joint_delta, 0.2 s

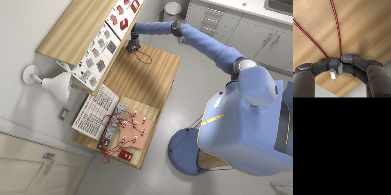R joints 75 36 -117 37 -49 20 60, 958 -605 826, 13 5 -99, 72 68 13, 4, tips 0 -17 158, 15 6 160, -15 12 160. Torso joints 915. Base. Camera 389 439 2438, 14 -35 -93, -93 -37 0

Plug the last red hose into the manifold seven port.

R503505503508499496501496t500504499i500499499m500497499 B500500500
